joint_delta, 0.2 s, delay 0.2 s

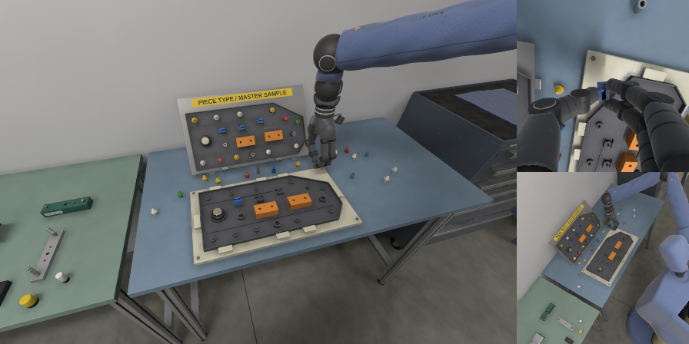R joints 115 35 -121 103 -74 19 -49, 750 -236 70, -9 -4 -100, -92 -38 10, 6, tips 0 -16 176, 15 14 178, -15 12 177. Torso joints 640. Head -2 43. Camera 140 -8 595, 73 -2 -68, -3 -100 0

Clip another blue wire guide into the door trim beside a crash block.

R506452517572538509694494t500517492i500484493m500489495
